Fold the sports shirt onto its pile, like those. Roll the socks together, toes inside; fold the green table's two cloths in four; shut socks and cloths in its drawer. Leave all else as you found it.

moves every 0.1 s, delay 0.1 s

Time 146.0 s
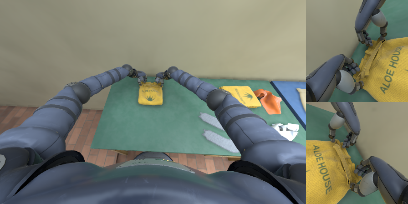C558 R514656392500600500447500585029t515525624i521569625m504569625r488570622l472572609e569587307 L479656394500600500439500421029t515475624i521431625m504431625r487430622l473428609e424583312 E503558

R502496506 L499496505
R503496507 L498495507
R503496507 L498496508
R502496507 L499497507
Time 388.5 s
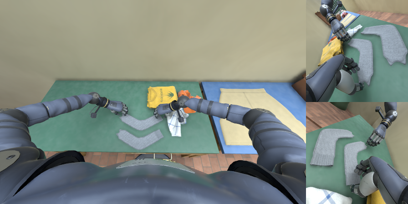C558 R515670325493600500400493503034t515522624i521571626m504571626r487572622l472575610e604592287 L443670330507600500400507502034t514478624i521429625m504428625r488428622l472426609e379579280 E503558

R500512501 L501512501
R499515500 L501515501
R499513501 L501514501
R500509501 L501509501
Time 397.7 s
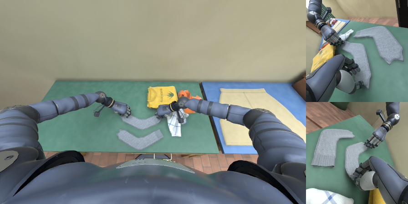C558 R515670324493600500400493503000t516545622i520558626m504555624r487552622l472554610e604592287 L448673328505600499403505522027t515474624i521432626m504432625r488431622l473429609e384582285 E503558

L505502499500506501500t500506500i500494500m500494500r500494500l500494500
L505502499500506501500t500505500i500495500m500495500r500495500l500495500
L504504499500505500500
L502509500
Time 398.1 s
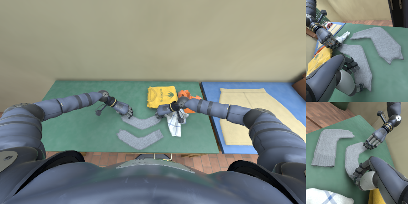C558 R515670324493600500400493503000t516545622i520558626m504555624r487552622l472554610e604592287 L450673328503600499405503531041t515481624i521425625m504425625r487424622l472422610e387583287 E503558

L501510500
L500506500
L500503500
L500502500
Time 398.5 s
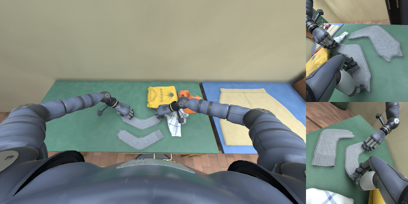C558 R515670324493600500400493503000t516545622i520558626m504555624r487552622l472554610e604592287 L451677328503600499406504533044t514483624i521423625m504424625r487423622l472421609e389585288 E503558

Lt501496500i500501500m500501500r500505500l500505500
L501501500t501488499i499505500m500503500
L501501499t502480496i499509499m500505499
L501501499t502479495i499511499m500506499r500503500l500503500
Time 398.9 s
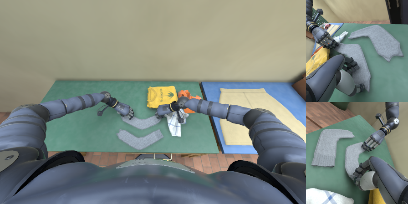C558 R515670324493600500400493503000t516545622i520558626m504555624r487552622l472554610e604592288 L451677328503600499406503533040t515480624i521424625m504425625r487426622l472425610e389585288 E503558

L501501499t501484496i500510499m500507499r500504500l500504500
L502500500i500507499m500506499r500505500l500505500
Lt500494499i500506499m500506500r500506500l500506500
L501500500t500497500r500505500l500506500
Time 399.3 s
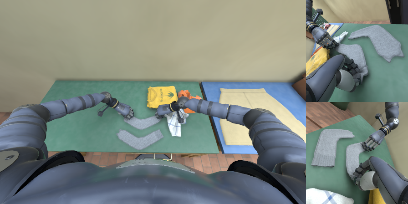C558 R515670324493600500400493503000t516545622i520558626m504555624r487552622l472554610e604592287 L452677327503600499406504533009t516458619i521436624m504432624r487431622l472429610e389586288 E503558

Lt500496499i500505499m500504500r500504500
L501500499t500498500m500503500r500504500l500504500
L501500499t500495499i500505499m500504499r500504500
L501500499l500503500
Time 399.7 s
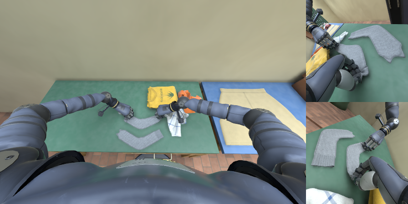C558 R515670324493600500400493503000t516545622i520558626m504555624r487552622l472554610e604592287 L452677327504600499406504533002t516456619i521440623m504437624r488437622l472435610e389586288 E503558

L501500499t501494498i500506499m500503499r500503500l500503500
L502500499t501493498m501503500
Li500507498r500502500l500502500
Lt500492497i500508498m500503500r500502500l500502500
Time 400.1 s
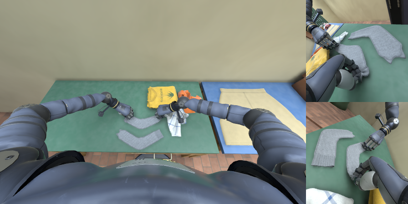C558 R515670324493600500400493503000t516545622i520558626m504555624r487552622l472554610e604592287 L453677327503600499406504533000t517455620i521440624m504440623r488441622l472439610e389586288 E503558

L501500500m500504499r500502500
L502500500t500491497r500502500l500502500
L502500499i499509497
Lt500490496m500503499r500502500l500502500
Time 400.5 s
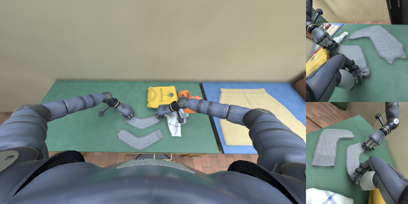C558 R515670324493600500400493503000t516545622i520558626m504555624r487552622l472554610e604592287 L453677327503600499406504533000t517455621i521440625m504442624r488443622l472441610e389586288 E503558

Li499510497m500504499
hold
Lt501490496
Lt501489495i500511496r500501500l501501500
Lm500504498
R500499500 L500497500
R500497499 L500492499e496492502
